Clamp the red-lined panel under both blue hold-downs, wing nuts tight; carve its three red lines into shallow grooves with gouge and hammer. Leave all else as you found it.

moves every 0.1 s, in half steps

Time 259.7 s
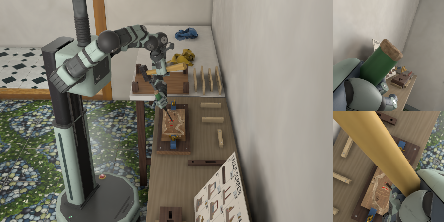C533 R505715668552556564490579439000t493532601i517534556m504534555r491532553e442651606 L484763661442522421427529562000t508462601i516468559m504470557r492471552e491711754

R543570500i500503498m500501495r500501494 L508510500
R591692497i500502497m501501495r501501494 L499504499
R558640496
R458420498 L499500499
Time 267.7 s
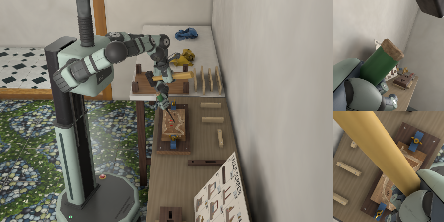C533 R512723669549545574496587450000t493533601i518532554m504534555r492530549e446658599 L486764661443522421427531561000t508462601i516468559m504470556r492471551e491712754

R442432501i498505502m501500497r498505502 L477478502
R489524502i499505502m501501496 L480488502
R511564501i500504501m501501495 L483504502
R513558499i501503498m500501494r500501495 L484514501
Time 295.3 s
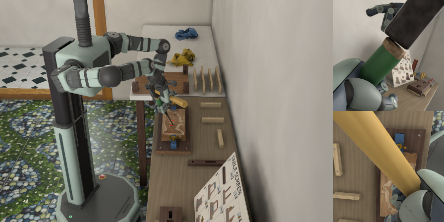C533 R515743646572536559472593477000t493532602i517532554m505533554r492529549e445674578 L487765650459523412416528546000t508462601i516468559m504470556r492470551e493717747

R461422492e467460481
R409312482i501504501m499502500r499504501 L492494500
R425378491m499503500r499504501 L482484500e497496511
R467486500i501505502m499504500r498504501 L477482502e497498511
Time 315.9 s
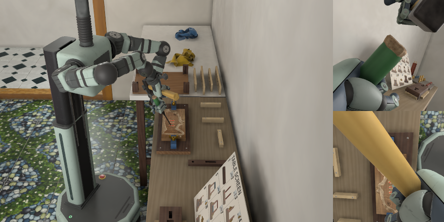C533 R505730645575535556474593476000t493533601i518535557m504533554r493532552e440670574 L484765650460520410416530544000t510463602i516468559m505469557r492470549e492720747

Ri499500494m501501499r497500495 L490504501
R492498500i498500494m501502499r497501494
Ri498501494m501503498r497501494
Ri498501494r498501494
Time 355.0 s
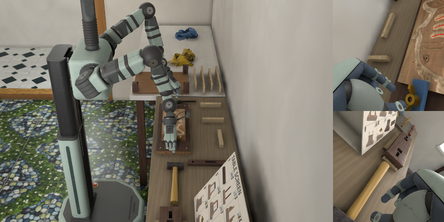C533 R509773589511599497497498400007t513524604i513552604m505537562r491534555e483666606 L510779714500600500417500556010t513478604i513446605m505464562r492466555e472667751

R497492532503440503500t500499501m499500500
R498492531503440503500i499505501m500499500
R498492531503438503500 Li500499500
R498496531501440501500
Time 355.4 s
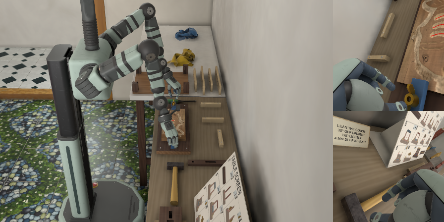C533 R509771596508600503542499409012t513522605i513556605m505536562r492534556e481661609 L510779714500600500417500556012t513479604i513444606m505464562r492466555e472668751

R498498531500440500500 L499500499
R498498531499440501500 Lt500499500
R498500531499440501500
R498500531497440500500
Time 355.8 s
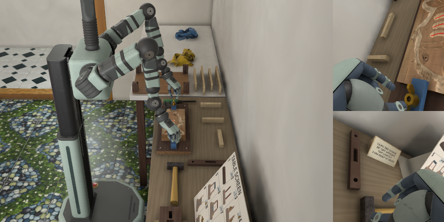C533 R509771604506600505578498437012t513522605i513556605m505536562r492534556e479659608 L510779714500600500417500557012t513478604i513443605m505464562r492466555e472668751

R498500531497438500500
R498500531499438501500
R498502531499438501500
R498502531499440499500
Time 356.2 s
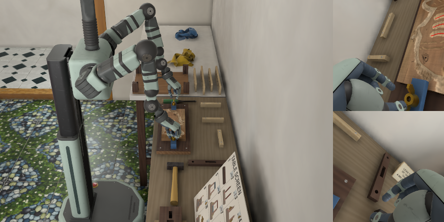C533 R509772611503600505598498478012t513522605i513556605m505536562r492534556e478658600 L510779714500600500418500557011t513478604i513443605m505464562r492466555e472668751

R500500533499438499500
R500500533497438500500
R497500532497438500500
R497500532497436500500
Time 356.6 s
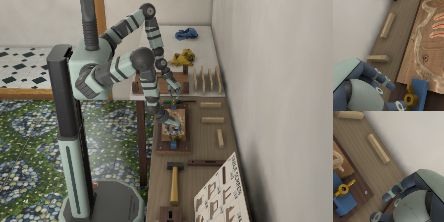C533 R508772618502600504597498524012t513522605i513556605m505536562r492534556e476659585 L510779714500600500418500557011t513478604i513443605m505464562r492466555e472668751

R498500534497436500500
R498500534497438500500
R498500534497438500500
R500500533497440500500
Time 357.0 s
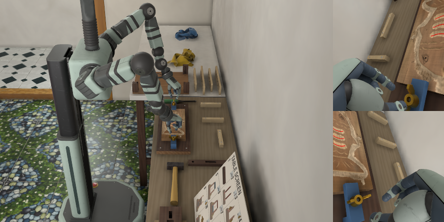C533 R509772625500600501576499565012t513522605i513556605m505536562r492534556e476662579 L510779714500600500417500556011t513478604i513443605m505464562r492466555e472668751

R498502528497446500500
R497508524497454500500
R498516518500466500500
R497526511500482500500
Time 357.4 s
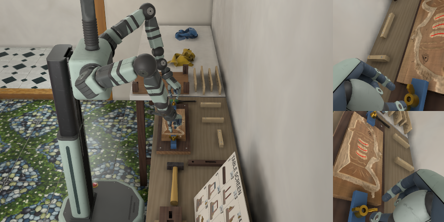C533 R509775630500600500553500585012t513522605i513556605m505536562r492534556e478665581 L510779714500600500417500557011t513478604i513443605m505464562r492466555e472668751

R497532503500494500500
R497522500
hold
hold
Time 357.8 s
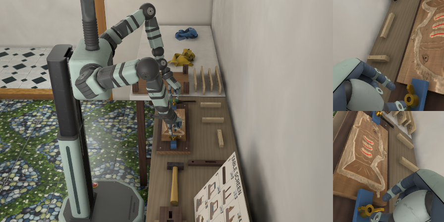C533 R509779631500600500552500585012t513522605i513556605m505536562r492534556e480669582 L510779714500600500418500557011t513478604i513443605m505464562r492466555e472668751

hold
R500508497 L496506501
R503518497 L494516500500498500500
R501522499 L497522500
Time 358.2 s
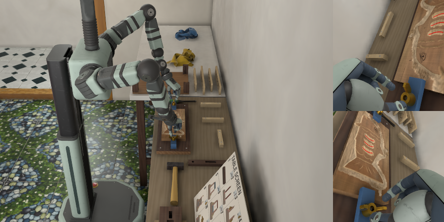C533 R509781630500600500552500585012t513522605i513556605m505536562r492534556e481670582 L509782714500600500417500556011t513478604i513443605m505464562r492466555e473669752

R500520500 L499522501
R497518500 L497520500
R497514500500504500500 L496514498500506497500
R497508500500530500500 L497506500500534497500
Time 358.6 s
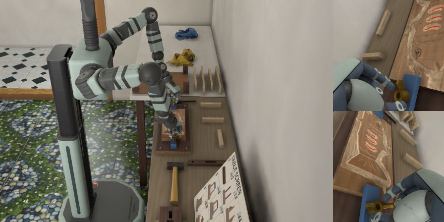C533 R509785631500600500556500583012t513522605i513556605m505536562r492534556e483674582 L509786714501600500420501560011t513478604i513443605m505464562r492466555e475674752

R499502499499558499500 L497502500500566500500
R497500500499572499500 L497500500500582500500
R497498500500574500500 L497498500501582499500
R497498500500572500500 L497498500501580499500
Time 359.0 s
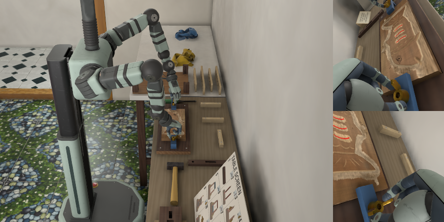C533 R509785631499600500590500544013t512521605i513557605m505536562r492534556e484673588 L510786714501600500467500594012t513478605i512442606m505464562r492466555e477675749

R499498499500568500500e513500566 L496500498500576500500
R499500496499562499500 L495500497500566500500t498500500
R500498494499554499500t506502499 L492500497501554501500t494500500i501503499
R499498493499544499500t510503500 L489500497501544501500t491501500i501504499
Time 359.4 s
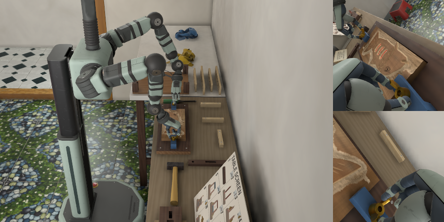C533 R509785632500600500600500504013t503520604i515556605m505536562r492534556e487674602 L511786714502600500511500599012t521477604i512441606m505464562r492466555e482677742

R498498491500540500500t513503500 L487500498500538503500
R496498493500536500500t515504500 L487500498500534503500t489502500i502505499
R496498493497534500500t517505500 L486500499501532501500t487502500
R496498493497530500500t516504500i496502500 L486500499501530501500t486502500i502506499
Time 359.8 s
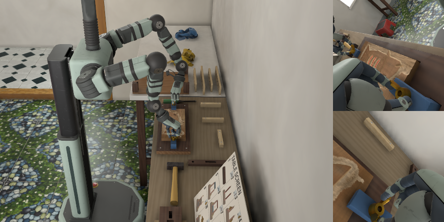C533 R509785631500600501598500481013t503520603i516556605m505536562r492534556e487676611 L511786714502600500533500594013t522478604i512441605m505464562r492466555e485679738

R496498493497528500500t511505501i497499500r500500499 L484500501501528501500t487498499i501505499
R496498493499522501500t510509499i498495498m500500499r500500498 L486500502501518501500t490493498i501508498m500500499r500500499
Rt511514498i499490497m500500497r500500497 Lt491488497i502512497m500500497r500500497
Rt512511499i498492498 Lt492488497i502514497
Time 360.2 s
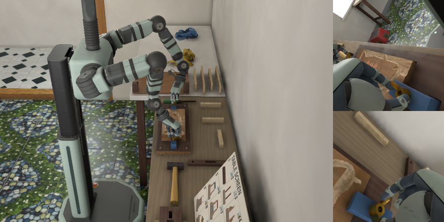C533 R510785631500600501596500472011t501522603i516555605m505536560r492534553e487677614 L511786714502600499542500591009t522475604i512442605m505464560r492466553e486679736

Rt512510499i498493498m500500497r500500498 Lt493488497i503515496m500500497r500500498
Rt512507500i498495499m500500497r500500498 L486502502501504504500t492490497i502513496m500500497r500500498
R495498491497512500500t512505501i498497499r500500498 L486502502503512503500t492496499i502510498r500500498
R495498491499522501500t512504501i497498499m500500498r500500498 L486502502501520501500t491499500i502508498m500500497r500500498
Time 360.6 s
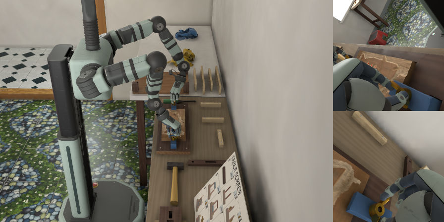C533 R510785632501600501595499468011t500522603i516555605m505536557r492534551e487677615 L511785713502600499546500589005t524471603i512443605m505464557r492466551e486680735

R495498491499528501500t512503501m500501500r500501499 L484502503501524501500t490501501i501506499r500500498
R495498491499530501500t513502501i496499499r500501500 L484502503503524503500t488503501i501504499m500499498r499499499
R494498490497524500500i496500500m500500502r500500502 L483502505503520503500t487504501m500499500
R494498500500500500500m500500502 L494496500500500500500t486505502i501503500m500500502r500499501
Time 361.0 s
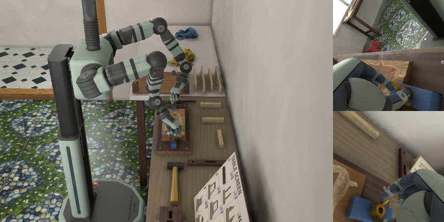C533 R510785632501600501590499456011t497522602i516554605m505537558r492534552e487678618 L512785713502600499556500583004t527470602i512444605m506463555r491465549e487681732

Rt515502502m500500503r500499502 L494496500m500500503r500500502
Lr500500502
R497498497r500500501 Lm500500502
hold
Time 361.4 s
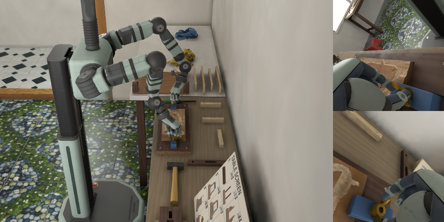C533 R510785632501600502591500460011t498523602i515555606m505537560r492534553e487678617 L512785713502600499553500585005t527471603i512444605m506463558r491465552e487681733

Lr500500501
R495498497500510500500t515501502 L494498500t486505501i500501499m500500501
R495498497500518500500i497500500r500500501 Lr500501501
R495498497500524500500t515500502m500500501 Lm500500502r500501501
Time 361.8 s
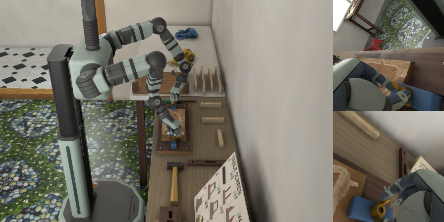C533 R510785632501600502589500454010t496523602i516555606m505537560r492534554e487678618 L512785713502600499553500585005t527471603i512444605m506463559r491466553e487681733

R495498497499526501500 Lt486506502r500500501
R495498497499522501500 Lr500500501
R495498497499518501500 Li501500500
R493498495499514501500 Lr500500501
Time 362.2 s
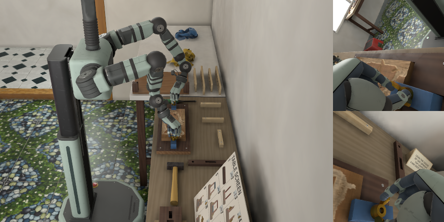C533 R510785632501600502583500445009t494524601i516555606m505537561r492534554e487679620 L512785713502600499553500585005t527471603i512444605m506464560r491466554e487681733

R493498495499514501500
R496498498500500500500 L496498498500500500500
Lm500500501
hold
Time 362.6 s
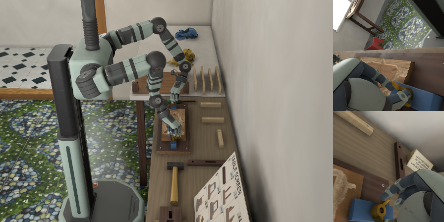C533 R510785632501600502584500446010t495524601i516555606m505537561r492534554e487679620 L512785713502600499552500585005t527472603i512444605m506464561r491466554e487681733

hold
hold
R496498498500510500500
R496498498500516500500
R496498498499518501500
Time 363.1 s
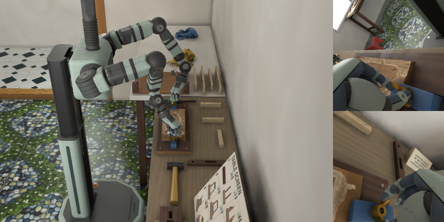C533 R510785632502600502582500443009t494524601i516555606m505537561r492534554e487679620 L512785713502600499552500585005t527472603i512444605m506464561r491466554e487681733

R496498498499518501500
R495498497500516500500
R495498497500512500500
R496498498500500500500 L496498498500500500500
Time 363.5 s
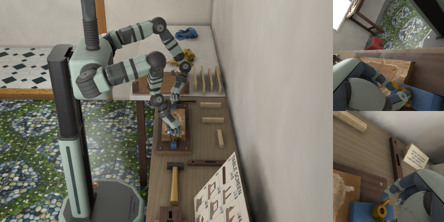C533 R510785632502600502578500438009t492524601i516554606m505537561r492534554e487680621 L512785713502600499552500585005t527472603i512444605m506464561r491466554e487681733

hold
hold
hold
hold
L496498498500496500500
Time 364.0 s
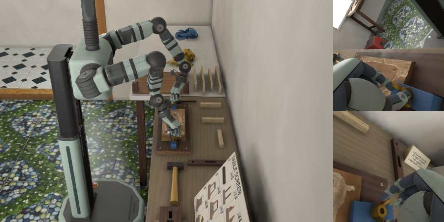C533 R510785632502600502580500440009t493524601i516554606m505537561r492534554e487680621 L512785713502600499551500586005t526472603i512444605m506464561r491466554e487681733

L497496497500460500500
L499494499500424500500
L503484497500412497500
L503468497500418497500
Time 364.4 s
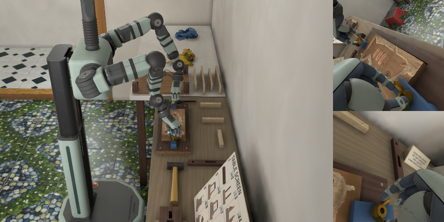C533 R510785632502600502580500440009t493524601i516555606m505537561r492534554e487680621 L511784713502600500508500600009t518475604i513444605m506464561r491466554e482676741

L500450497500442500500t494503500i499499500m499500501r500500501
L497440497500468500500
L496462498500482500500t499501500m500500501
L494492500499486501500
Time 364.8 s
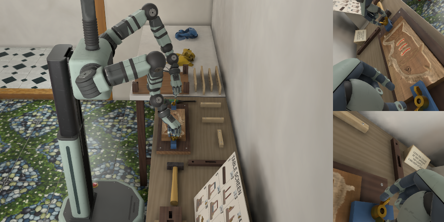C533 R510785632502600502580500440009t493524601i516554606m505537561r492534554e487680621 L511775712503600501478500598012t512478604i513443605m505464562r491466555e475666745

L494510502500484503500
L493514501500480503500
L491514502499476501500
L491514502500478500500
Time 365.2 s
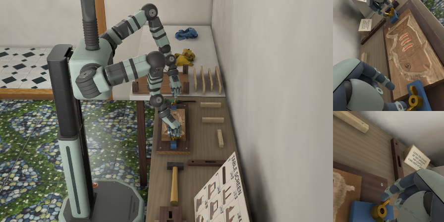C533 R510785632502600502580500440009t493524601i516554606m505537561r492534554e487680621 L510778713501600500463500593012t512478605i513443605m506464562r491466555e475667747

L493510501501484501500
L493504498501488501500
L496502498500494500500
hold
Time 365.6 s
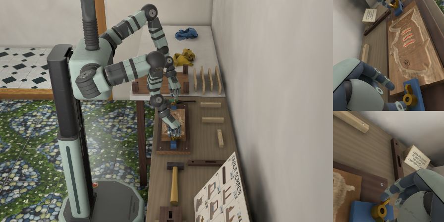C533 R510785632502600502580500440009t493524601i516554606m505537561r492534554e487680621 L509779714500600501454500589012t512478605i513443605m506464562r491466555e475668748

hold
hold
L496504498500496500500
L497510500500492500500
L497518500500492500500
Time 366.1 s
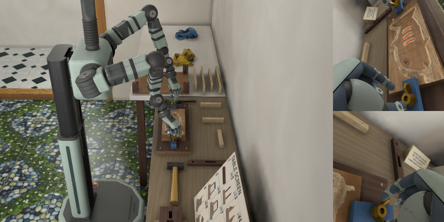C533 R510785632502600502580500440009t493524601i516554606m505537561r492534554e487680621 L509781714500600500452500588012t512478605i513443605m506464562r491466555e475669748

L499524499
L499522499500498500500
L499516499500504500500
L497508497500526500500
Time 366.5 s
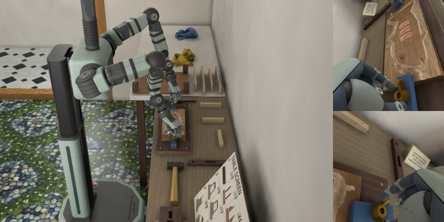C533 R510785632502600502580500440009t493524601i516554606m505537561r492534554e487680621 L510786714500600500451500587012t512478605i513443605m506464562r491466555e477674749

L497502497499550499500
L497500500500562500500
L497498500500564500500
L496498498500558500500
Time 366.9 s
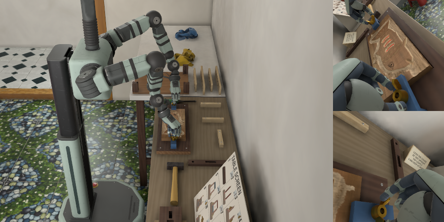C533 R510785632502600502580500440009t493524601i516554606m505537561r492534554e487680621 L510786714500600500491500600012t512478605i512443605m506464562r491466555e481676744

L496498498500550500500
L496498498500540500500
L493498498500534500500i501502501
L493500498500530500500
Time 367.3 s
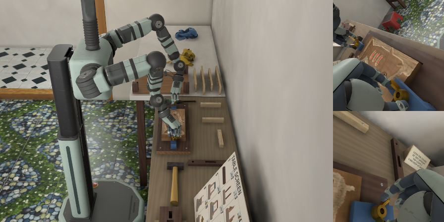C533 R510785632502600502580500440009t493524601i516554606m505537561r492534554e487679621 L510786714500600500523500597013t516479605i512441605m506464562r491466555e484679739

L492500500500528500500i501503500
L490500501500526500500t494499499
L490500501501524501500t491498499i501504499
L487500501501516501500
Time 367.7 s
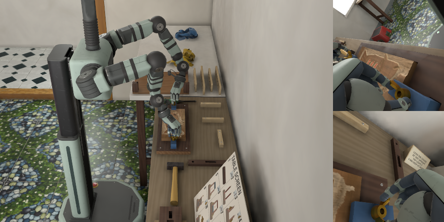C533 R510785632502600502580500440009t493524601i516554606m505537561r492534554e487679621 L511786713500600499540500592013t521478604i512441606m506464562r491466555e486680735

Li502505499
R496498498 Lt487499500
Lt486499500i502505499
L494498500500500500500t484499499
Lt483499499
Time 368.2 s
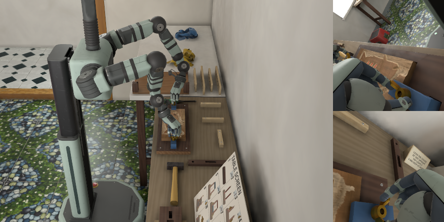C533 R510785632502600502580500440009t493524601i516554606m505537561r492534554e487679621 L511786713501600500541500591013t522479605i512442606m506464562r491466555e486680735

L494498500t482498499i502506499
Lt480498498
L496498498500500500500t479498498
Lt478498498
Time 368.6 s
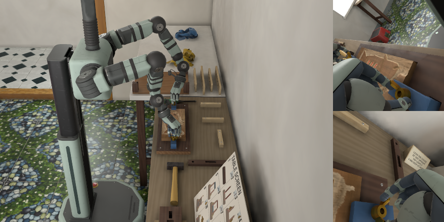C533 R510785632502600502580500440009t493524601i516554606m505537561r492534554e487679621 L511786713501600499539500592013t521479605i512442606m506464562r491466555e486680735

Lt477498497
L499498499t476497497i503507499
Rt516499503i497502499 Lt475497496
R496498498500478500500t515498503i497503499m500500501r500500501 L494498500501484501500t474501496i503503499
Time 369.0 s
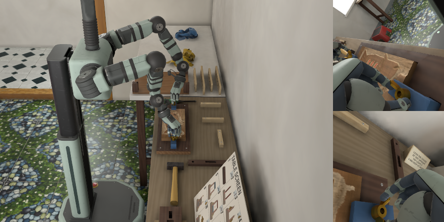C533 R510785632502600502582500442009t493524601i516555605m505537561r492534554e487680621 L511786713500600500536500593013t519479605i512442606m506464562r491466555e486680736

R497496497500438500500t514493503i497509500 L490498501501444501500t473506496i503499499
R499488499500418500500t515487503i498514500 L489490499501422501500t474511495i503494499
R500480500501420499500t512487502i498514500 L493478498500422500500t478515495i504489500
R500464500501436499500t512488501i499509500 L500462497501438499500t484513495i503490500
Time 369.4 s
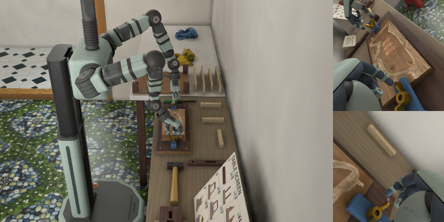C533 R510782632500600503600500495029t508511604i513569605m505537562r492534555e486673608 L509783714500600500482500598030t493491600i515433605m505464563r491466555e480674744

R499446499500458500500t511491501 L499446499500460500500t509505502i499493500
R496444498500474500500t504497500i500501500 L496446498500478500500t517499504i497497500
R492462500500482500500t500501500 L494466500500484500500t517497504i497500500
R486476499500482500500t498502500 L493482501501482501500t510498502
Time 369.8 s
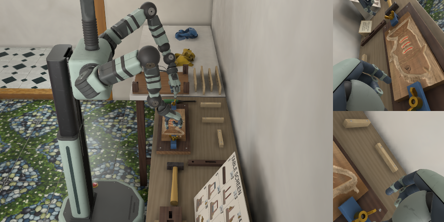C533 R509772632500600503599499515034t514507604i513571605m505537562r492534555e481663597 L509774714500600500464500593034t508493604i513429605m505464563r491466555e474665746

R483476499500474500500 L492484500500476500500t506499501
R477468499499466499500t499501500 L489480497500468500500
R472460498499460499500e468480434 L483474496500458500500
R469458498499458499500e464482433 L479470497500450500500
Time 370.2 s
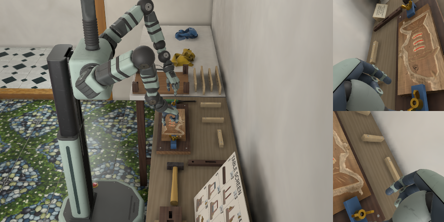C533 R505765632500600502591499540033t513508604i513571605m505537562r492534555e476658586 L507770714500600500440500580033t513492605i512430605m505464563r491466555e470659747

R472464498499462499500e466486444 L479468497501446501500
R479472500497468500500e474490459 L479468497501446501500
R486482499499478501500e482494473 L482470498500448500500
R492488500500488500500 L486474499500454500500
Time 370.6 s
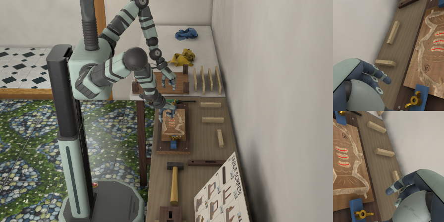C533 R500760632500600500581500558033t513508604i513571605m505537562r492534555e470656576 L503763713500600500414500550033t513492605i512430605m505464563r491466555e464651745

R496494501500494500500 L486478499500464500500
R497498500 L487482498500472500500
L492488500500480500500
L494492500501488501500
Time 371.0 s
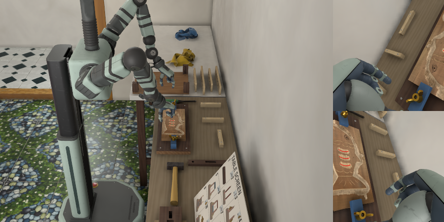C533 R500760632500600500580500560033t513508604i513571605m505537562r492534555e469655576 L501760713500600500406500533033t513492605i512430605m505464563r491466555e462646740

hold
hold
hold
hold
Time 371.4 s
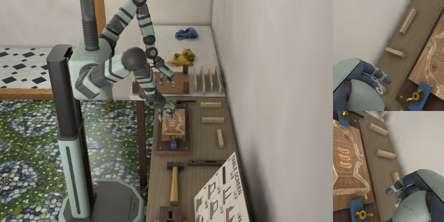C533 R500760632500600500580500560033t513508604i513571605m505537562r492534555e469655576 L501760713499600501405499532033t513492605i512430605m505464563r491466555e462645738

hold
hold
hold
hold
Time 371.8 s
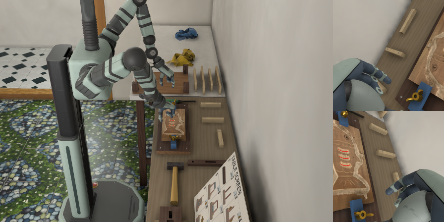C533 R500760632500600500580500560033t513508604i513571605m505537562r492534555e469655576 L501760713499600501405499532033t513492605i512430605m505464563r491466555e462645738

done
